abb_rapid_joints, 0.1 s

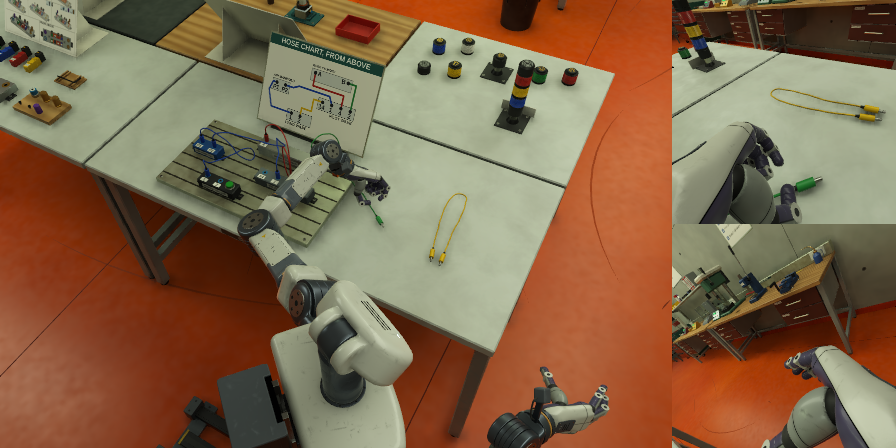R joints 22 9 -21 140 0 -89 95, 520 -82 235, 58 72 -38, 76 -65 -6, 96, tips 15 -12 123, 21 106 124, 4 106 125, -13 107 122, -28 104 102. L joints 147 114 -133 70 -71 74 153, 372 649 60, 4 -48 -88, -100 -9 0, 12, tips 18 -27 107, 17 -66 108, 6 -43 74, -10 -40 66, -21 -39 59. Torso joints 629. Base. Camera -63 -399 1400, 18 60 -78, 94 -33 -4
T_ROB_R: MoveAbsJ [21.8,9.1,-20.9,140.2,0.1,-88.6,95.2], vmax, fine, tool0;
T_ROB_R: g_MoveTo 96.0;
T_ROB_R: Set_thumb [14.9,-12.0,123.1];
T_ROB_R: Set_index [21.1,105.7,124.2];
T_ROB_R: Set_middle [3.9,106.3,125.3];
T_ROB_R: Set_ring [-12.5,106.7,121.6];
T_ROB_R: Set_little [-28.2,104.4,102.2];
T_ROB_L: MoveAbsJ [147.1,114.3,-133.5,69.8,-70.9,74.0,153.3], vmax, fine, tool0;
T_ROB_L: g_MoveTo 12.3;
T_ROB_L: Set_thumb [17.6,-27.5,106.7];
T_ROB_L: Set_index [17.3,-66.2,107.6];
T_ROB_L: Set_middle [6.4,-43.3,74.0];
T_ROB_L: Set_ring [-9.8,-40.0,65.9];
T_ROB_L: Set_little [-21.2,-39.4,59.4];
Set_torso [628.7];
Set_base [0.0,0.0,0.0];

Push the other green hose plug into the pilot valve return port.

T_ROB_R: MoveAbsJ [21.9,9.1,-20.9,140.3,0.2,-88.7,95.2], vmax, fine, tool0;
T_ROB_L: MoveAbsJ [146.9,114.5,-137.3,69.0,-67.4,71.3,152.3], vmax, fine, tool0;
T_ROB_L: g_MoveTo 12.4;
T_ROB_L: Set_thumb [17.6,-27.4,106.7];
T_ROB_L: Set_index [17.1,-66.0,107.6];
T_ROB_L: Set_middle [6.4,-43.7,73.6];
T_ROB_L: Set_ring [-9.9,-39.9,65.8];
T_ROB_L: Set_little [-21.7,-39.3,58.8];
